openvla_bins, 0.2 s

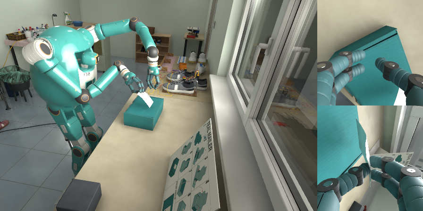R -112 -87 1197, 62 73 -27, 55 -66 -51, 0, tips 0 -7 145, 12 6 146, -12 6 146. L -35 -128 1324, 1 90 44, 72 29 -63, 14, tips 0 16 145, 12 -15 146, -12 -15 146. Base. Camera 1476, 6 -87 -49

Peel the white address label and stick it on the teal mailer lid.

128 128 128 129 128 130 0 128 128 128 128 128 128 128 128 128 128 128 128 128 128 128 29 128 128 128 128 128 128 128 128 128 128 128 128
